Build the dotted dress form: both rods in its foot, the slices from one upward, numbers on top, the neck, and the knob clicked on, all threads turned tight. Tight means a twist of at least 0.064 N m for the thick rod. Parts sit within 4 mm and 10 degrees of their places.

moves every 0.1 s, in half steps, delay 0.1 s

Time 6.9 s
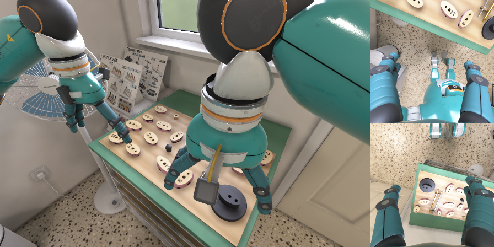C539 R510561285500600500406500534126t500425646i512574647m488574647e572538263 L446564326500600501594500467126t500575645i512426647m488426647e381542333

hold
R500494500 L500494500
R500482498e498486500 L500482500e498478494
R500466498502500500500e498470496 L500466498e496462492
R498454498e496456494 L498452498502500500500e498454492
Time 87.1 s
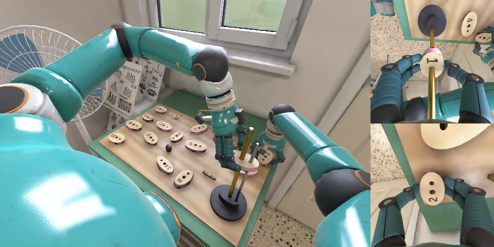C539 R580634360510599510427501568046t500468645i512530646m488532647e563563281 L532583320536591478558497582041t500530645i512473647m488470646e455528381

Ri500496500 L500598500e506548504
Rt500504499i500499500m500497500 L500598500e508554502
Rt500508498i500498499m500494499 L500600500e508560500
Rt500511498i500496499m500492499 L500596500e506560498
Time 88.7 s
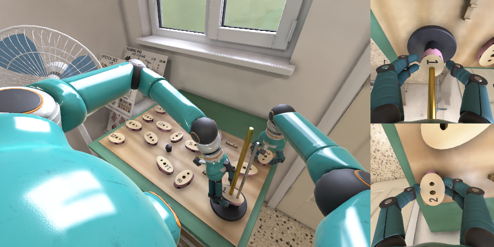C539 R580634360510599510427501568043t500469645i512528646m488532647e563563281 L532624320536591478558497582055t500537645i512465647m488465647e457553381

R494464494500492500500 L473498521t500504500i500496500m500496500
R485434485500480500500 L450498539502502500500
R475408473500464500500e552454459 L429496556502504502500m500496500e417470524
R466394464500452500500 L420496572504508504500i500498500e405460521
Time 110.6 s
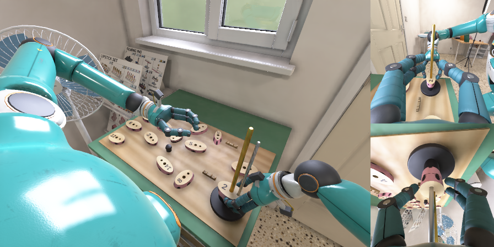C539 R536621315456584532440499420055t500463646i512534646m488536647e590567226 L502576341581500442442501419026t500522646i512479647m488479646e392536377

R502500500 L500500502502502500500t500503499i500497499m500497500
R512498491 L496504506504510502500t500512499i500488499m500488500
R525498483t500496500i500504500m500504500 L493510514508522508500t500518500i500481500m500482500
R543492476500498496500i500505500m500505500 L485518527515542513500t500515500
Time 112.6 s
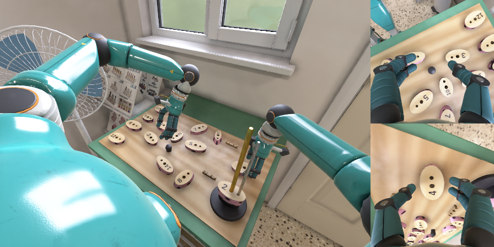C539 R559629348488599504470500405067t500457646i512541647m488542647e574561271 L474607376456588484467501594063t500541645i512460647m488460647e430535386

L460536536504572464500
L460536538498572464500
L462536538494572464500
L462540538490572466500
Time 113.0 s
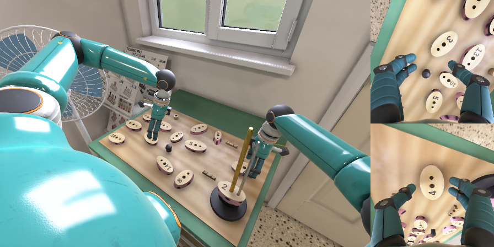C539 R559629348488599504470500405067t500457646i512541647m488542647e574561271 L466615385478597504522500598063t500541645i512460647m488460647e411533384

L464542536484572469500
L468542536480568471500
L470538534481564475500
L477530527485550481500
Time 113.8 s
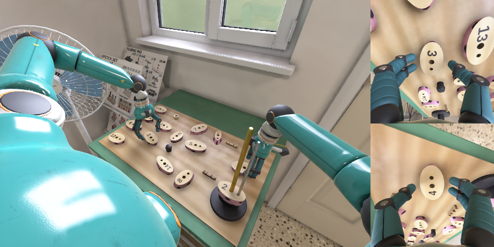C539 R559629348488599504470500405067t500457646i512541647m488542647e574561271 L456628396508599490582499557063t500541645i512460647m488460647e392532377

hold
L500506498
L500512498e510498503
L500518498498500502500e514502507
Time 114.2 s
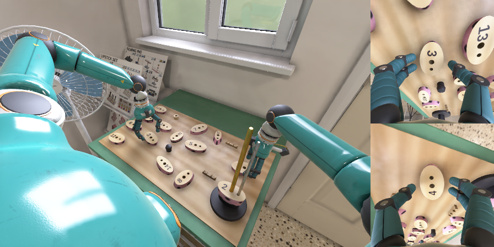C539 R559629348488599504470500405067t500457646i512541647m488542647e574561271 L456629395508599490582499557063t500541645i512460647m488460647e392532377

L502520500t500496500i500504500m500504500
L498520498t500497500i500502500m500502500
L498514498t500497500i500503500m500503500
Lt500497500i500502500m500502500
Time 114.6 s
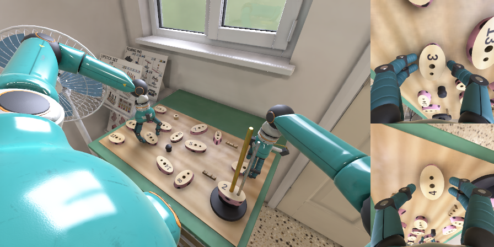C539 R559629348488599504470500405067t500457646i512541647m488542647e574561271 L456633395507599489582500557059t500538645i512462647m488462647e394533378

Lt500494499i500505499m500505499
Lt500498500i500502500m500502500
Lt500495500i500504500m500504500
Lt500492499i500506499m500507499
Lt500491499i500507499
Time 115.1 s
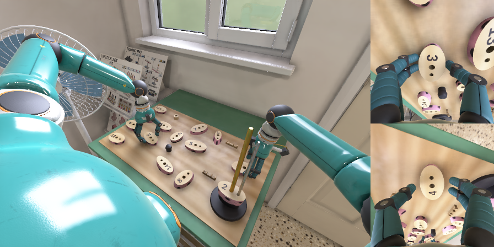C539 R559629348488599504470500405067t500457646i512541647m488542647e574561271 L456633395508599489582500557051t500534645i512466646m488466646e395533378

Lt500491498i500507499m500509499
hold
hold
L504486498
L510468492500498500500
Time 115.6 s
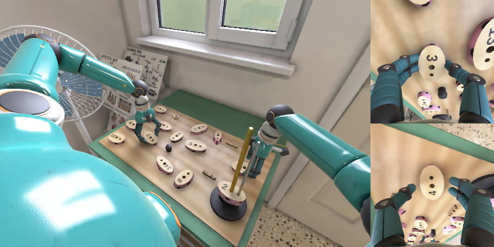C539 R559629348488599504470500405067t500457646i512541647m488542647e574561271 L456633395508599489582500557047t500532645i512468646m488467646e395533378

L525446475500496500500
L540426460500494500500
L553418447498492500500
L563416439498492500500
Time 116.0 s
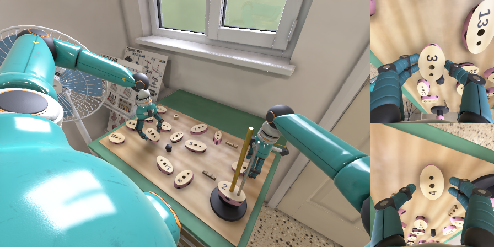C539 R559629348488599504470500405067t500457646i512541647m488542647e574561271 L461622390508599490581499559047t500532645i512468646m488467647e393530377

L567414435498492500500
L567414435498492500500
L567416433498492500500
L567416433498490500500e553482515
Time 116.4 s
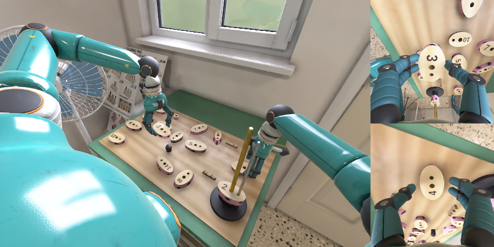C539 R559629348488599504470500405067t500457646i512541647m488542647e574561271 L477601374509599490576500565047t500532645i512468646m488467647e401527379

L565416435498490500500
L565416435500492500500
L565418435500492500500
L567416435498492500500
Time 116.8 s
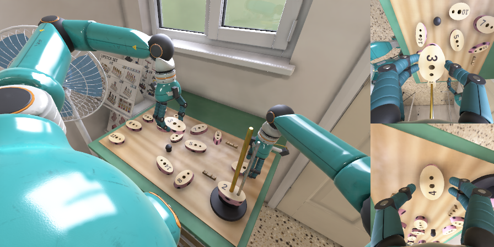C539 R559629348488599504470500405067t500457646i512541647m488542647e574561271 L490585361510599490572500570047t500532645i512468646m488467647e411523382

L567416437498490500500
L565416435498490500500e588460492
L567414433498492500500e591452481
L567416435500492500500e587452476
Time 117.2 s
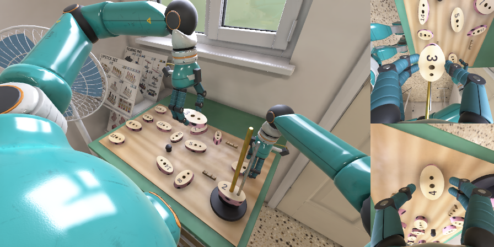C539 R559629348488599504470500405067t500457646i512541647m488542647e574561271 L504566347511599490567500575047t500532645i512468646m488467647e430516382

L569428432500492500500e589458469
L570442428498492498500
L572470426498492500500
L573490430500492500500
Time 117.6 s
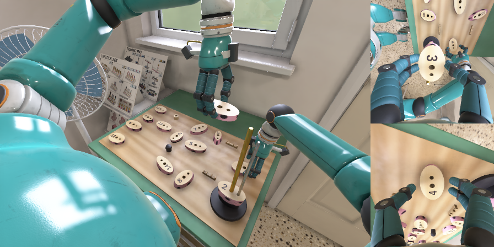C539 R559629348488599504470500405067t500457646i512541647m488542647e574561271 L519550332511599490562501579047t500532645i512468646m488467647e450506375

L555502445500494498500
L534504466
L515502485
L504500496
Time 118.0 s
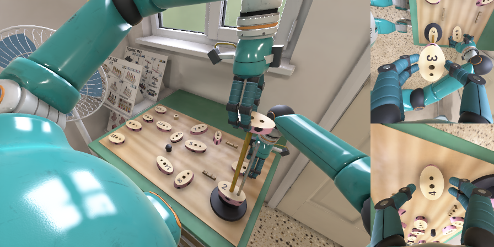C539 R559629348488599504470500405067t500457646i512541647m488542647e574561271 L532549320512599490559501581047t500532645i512468646m488467647e465504368

hold
L500500500
R502500500500498498500t500504500i500496500m500496500
R506494494508492496500t500512500i500488500m500488500
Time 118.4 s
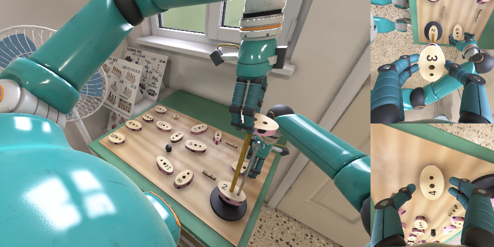C539 R559629348488599504470500405067t500457646i512541647m488542647e574561271 L532549319512599490559501581047t500532645i512468646m488467647e466504367

R513488483518484491500t500512500i500488500m500488500
R528478467531470484500t500512500i500488500m500488500
R538470454545458478500t500509500i500492500m500492500
R541464446551450475500t500505499i500496499m500496499e563482367
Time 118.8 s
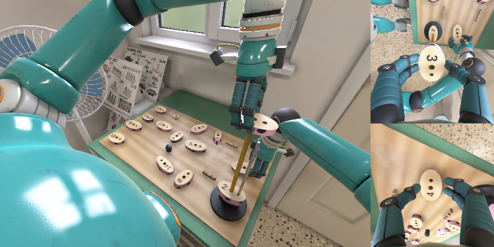C539 R562627344493598516483515403043t500470646i512530647m488530647e581560262 L532549319512599490559501581047t500532645i512468646m488467647e465504367

R539464446553448473500t500503500i500497500m500496500e549482361
R530468454547454476500t500503499m500498499
R518470465537462482500t500505499i500496499m500496499e517478405
R511476471533466484500t500501500i500499500m500499500e513436431
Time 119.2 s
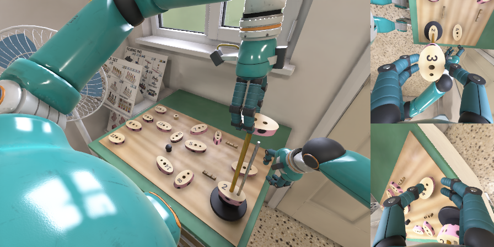C539 R570618333498585553527552419031t500476645i512524647m488524646e592555229 L532549319512599490559501581047t500532645i512468646m488467647e465504367

R500468468541462480500t500503500i500497500m500498500e509410433
R484454463551454475500t500499500i500501500m500501500e500430428
R468452462553448475500t500503499i500497499m500498499e496466422
R464448464555446475500t500500501i500499500m500500501e490494426
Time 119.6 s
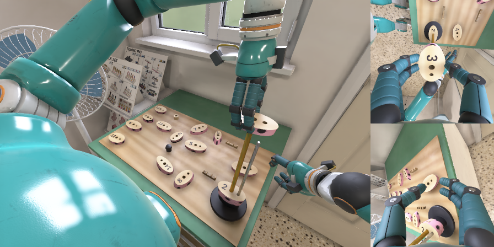C539 R570611327492567573554565446027t500478645i512522646m488522646e593542218 L532549319512599490559501581047t500532645i512468646m488467647e465504367

R462450468555448473500t500503500i500497500m500498500
R462448468555446473500t500506498i500495499m500496499
R462450468555446473500t500498500i500500501m500499500
R464448470557446473500
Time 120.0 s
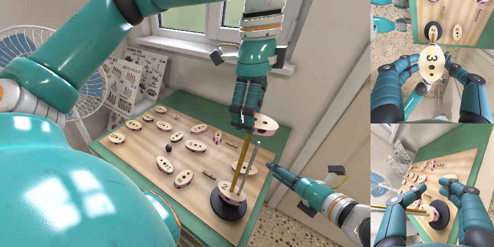C539 R561599320469538587578562501022t500481645i512520646m488521646e591544202 L532549319512599490559501581047t500532645i512468646m488467647e465504367

R467448472555446473500i500502501
R467446474555446473500
R467448474555448473500
R469452474553452475500e471622518
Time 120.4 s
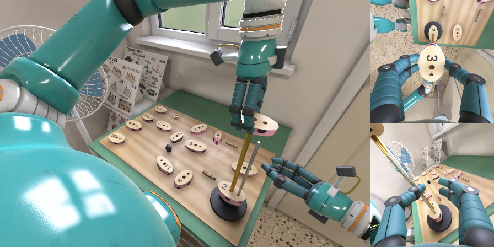C539 R552586313439512578576534555026t500478645i512521647m488521646e587560195 L532549319512599490559501581047t500532645i512468646m488467647e465504367

R475462481541462482500e475598527
R483476489525474489500e483562529
R492484494514486493500e491530518
hold
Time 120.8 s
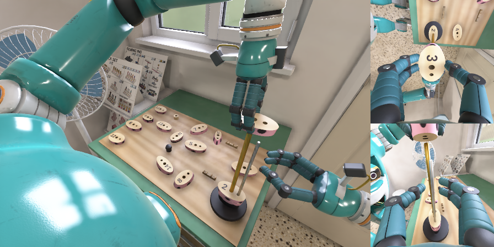C539 R546578308420502559560503580026t500478645i512521647m488521646e582579199 L532549319512599490559501581047t500532645i512468646m488467647e465504367

hold
hold
R492500504i500499499
R486500509t500503499i500496499m500498499e495516510
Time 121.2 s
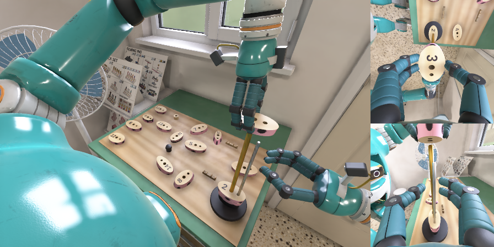C539 R546578308418501558558501582026t500478645i512521647m488521646e582581200 L532549319512599490559501581047t500532645i512468646m488467647e465504367

R481500513t500503500i500498500m500497500e491526514
R479500517t500502500i500499500m500499500e489530519
R477500517t500504499i500497499m500497499e487530521
R477500517t500500501i500499500m500500501e485530521
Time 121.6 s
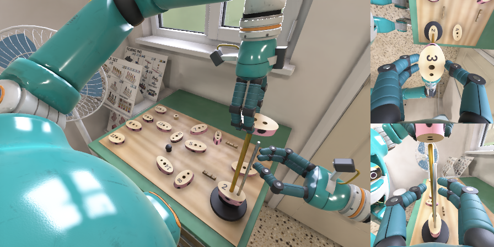C539 R541577311418501558558501582021t500480645i512518646m488519646e579587204 L532549319512599490559501581047t500532645i512468646m488467647e465504367

R481500513t500503500i500497500m500498500e487526517
R486500509t500500501i500500501m500501500e493518512
R492500504t500499500i500501500m500499500
Ri500502500
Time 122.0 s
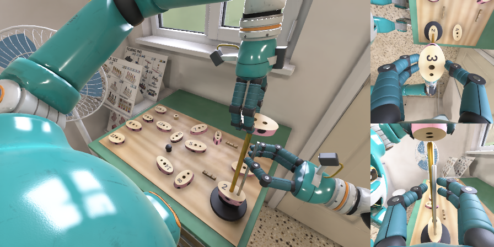C539 R537578314418501558558501582018t500482645i512516646m488518646e578591207 L532549319512599490559501581047t500532645i512468646m488467647e466504367

Rt500499500
Rt500504500i500496500m500497500
Rt500502500i500499500m500499500
Rt500505498i500496499m500497499
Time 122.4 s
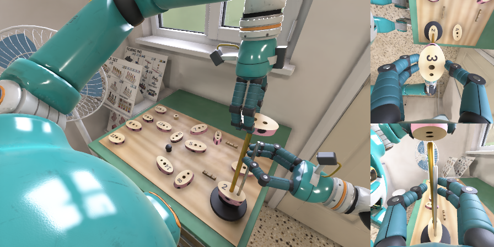C539 R537577314418501558558501582017t500483645i512516646m488516646e578591207 L532549319512599490559501581047t500532645i512468646m488467647e466504367

Rt500501500i500499500m500500501
Rt500503499i500498499m500498499
Rt500501501i500499501m500498501
Rt500501500i500499500m500498500
Rt500500501i500499501
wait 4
Rt500505500i500494500m500495500
hold
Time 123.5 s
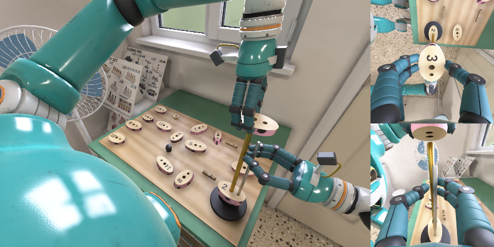C539 R537578314418501558558501582009t500487646i512512647m488513647e578591207 L532549319512599490559501581047t500532645i512468646m488467647e466504367

Rt500505500i500494500m500495500
Rt500505500i500494500m500495500
Rt500504500m500495500
Rt500502499i500498499m500498499
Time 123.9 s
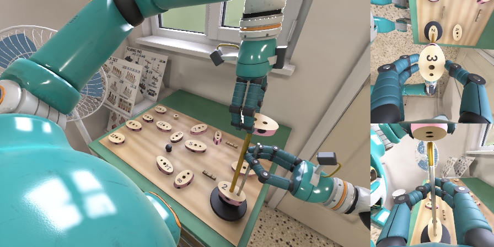C539 R537578314418501558558501582000t500492646i512506647m488507647e578591207 L532549319512599490559501581047t500532645i512468646m488467647e466504367

hold
hold
Rm500501500
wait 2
R502500498e494508502
R504500496e490514501
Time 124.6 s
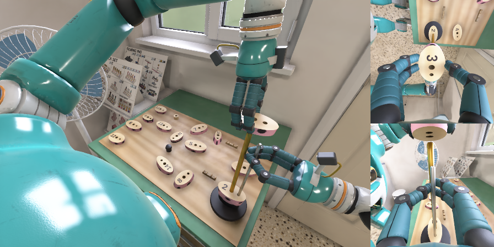C539 R537578314418501558558501582000t500494645i512506647m488507646e578591207 L532549319512599490559501581047t500532645i512468646m488467647e466504367

R506500494e490512499
R506500494e492508498
R506500496e496504496
R504502496e500500498
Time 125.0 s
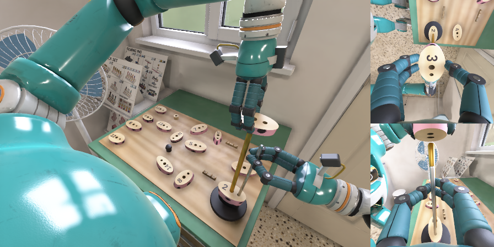C539 R538577313418501558558501582000t500493645i512505647m488507646e576594207 L532549319512599490559501581047t500532645i512468646m488467647e465504367

hold
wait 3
Rt500499500i500499500
Rt500498500i500502500m500502500
Rt500497500i500503500m500503500
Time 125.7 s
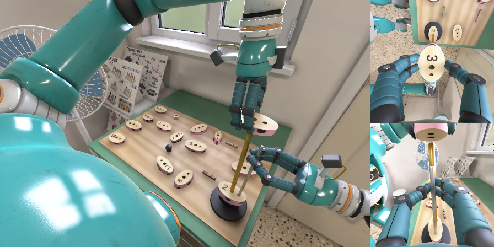C539 R538578312418501558558501582000t500492645i512506647m488508646e575594206 L532549319512599490559501581047t500532645i512468646m488467647e465504367

Rt500496500i500504500m500504500
Rt500492500i500510500m500508500
Rt500489500i500513500m500511500
Ri500510500
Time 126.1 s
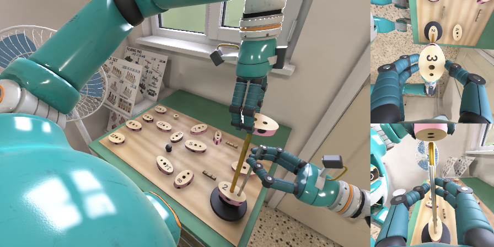C539 R539578312418501558558501582011t500485645i512513647m488514646e576594206 L532549319512599490559501581047t500532645i512468646m488467647e465504367

Rm500505500
hold
Rt500499500 Li500505500m500509498
hold
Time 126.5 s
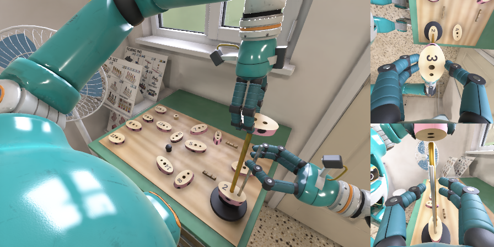C539 R539578312418501558558501582025t500479645i512521647m488521646e576594206 L532549319512599490559501581047t500532645i512468646m488467647e465504367

hold
R502498500t500504500i500494499m500495500
hold
R504500498t500504500i500494500
